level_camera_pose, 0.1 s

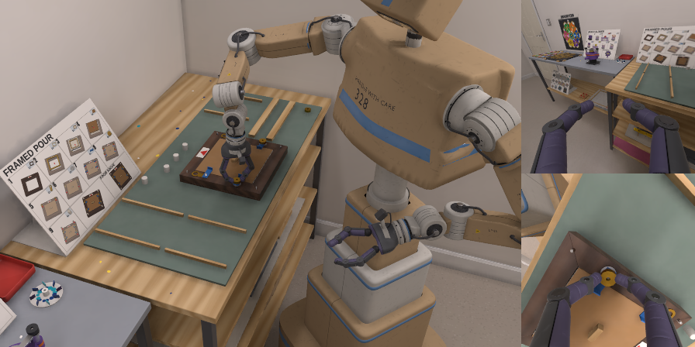R -70 1075 1374, 0 100 0, -97 0 -24, 18, tips 0 -17 146, 0 17 146. L 193 968 945, -95 27 -16, -16 0 99, 42, tips 0 30 146, 0 -29 147. Base. Camera 1937, 0 61 79, 100 -1 0
R482769593500600500403500476018t500500500i500500500 L548742486405527484484500599042t500500500i500500500 B500500500

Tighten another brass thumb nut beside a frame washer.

R482768593499600500401499487006t500499500i500501500 Li500499500
